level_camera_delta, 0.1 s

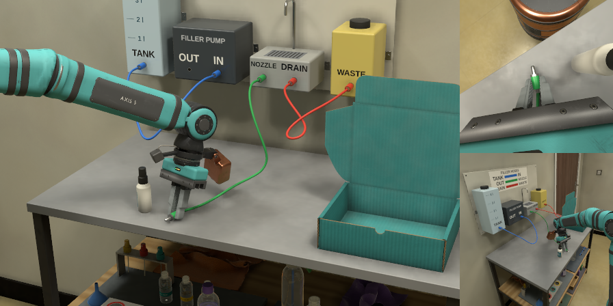R -147 794 1614, -23 94 -24, -73 0 68, 14. Base. Camera 809, -1 37 93, 100 2 0

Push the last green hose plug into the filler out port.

R500495500500500500486 B500500500
